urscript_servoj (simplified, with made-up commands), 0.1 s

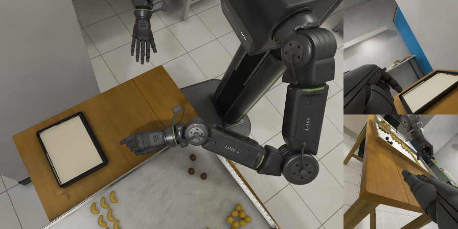R joints 44 72 -77 128 78 -26 -24, 365 -143 816, 8 21 -97, 35 91 23, 25, tips 47 87 63, 22 121 81, 4 128 85, -15 122 82, -34 103 72. L joints 10 52 -31 120 -3 -37 70, 534 202 870, 54 -28 -80, -83 -3 -55, 32, tips 13 -9 104, 12 -70 105, 6 -37 62, -8 -34 55, -18 -33 50. Torso joints 682. Base. Camera 581 437 1610, -24 -34 -91, -92 37 11
right: servoj([0.7639, 1.2620, -1.3429, 2.2273, 1.3685, -0.4477, -0.4201])
right: rq_move(176)
right: set_thumb([0.047, 0.087, 0.063])
right: set_index([0.022, 0.121, 0.081])
right: set_middle([0.004, 0.128, 0.085])
right: set_ring([-0.015, 0.122, 0.082])
right: set_little([-0.034, 0.103, 0.072])
left: servoj([0.1704, 0.9021, -0.5422, 2.1018, -0.0502, -0.6505, 1.2249])
left: rq_move(155)
left: set_thumb([0.013, -0.009, 0.104])
left: set_index([0.012, -0.070, 0.105])
left: set_middle([0.006, -0.037, 0.062])
left: set_ring([-0.008, -0.034, 0.055])
left: set_little([-0.018, -0.033, 0.050])
set_torso([0.682])
set_base([0.000, 0.000, 0.0000])

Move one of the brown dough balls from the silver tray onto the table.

right: servoj([0.7635, 1.2608, -1.3433, 2.2256, 1.3670, -0.4477, -0.4199])
right: rq_move(175)
right: set_middle([0.004, 0.128, 0.086])
right: set_ring([-0.015, 0.121, 0.082])
left: servoj([-0.0985, 1.1788, -0.3344, 2.1944, 0.1344, -0.5727, 1.4630])
left: set_index([0.012, -0.070, 0.106])
left: set_ring([-0.008, -0.033, 0.055])
left: set_little([-0.017, -0.033, 0.050])
set_base([0.000, 0.000, -0.0001])
